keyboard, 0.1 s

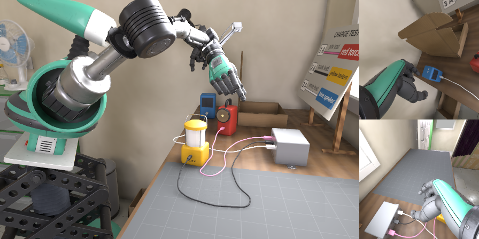R 184 139 707, 58 81 -11, -26 5 -96, 32, tips 15 14 124, 15 79 125, 6 43 74, -10 40 66, -21 39 59. L 82 95 1094, -10 98 16, -77 3 -64, 32, tips 15 -14 124, 15 -79 125, 6 -43 74, -10 -40 66, -22 -39 59. Base. Camera 351, 0 29 96, 100 1 0

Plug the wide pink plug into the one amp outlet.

esc
